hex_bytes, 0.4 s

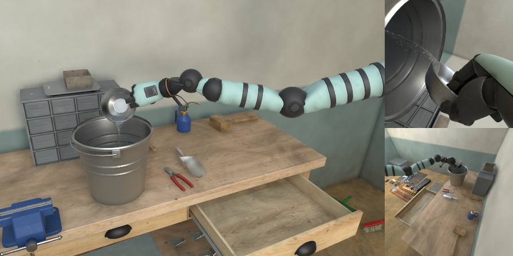R -188 416 1048, -53 43 73, -79 6 -61, 0, tips 15 42 123, 21 55 124, 5 54 125, -12 43 55, -28 40 50. Base. Camera 1646, 2 44 90, 100 -4 0

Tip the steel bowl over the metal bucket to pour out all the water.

7788337EB81962B4C2FFF800800800800800800800800800800800800800800800800800800
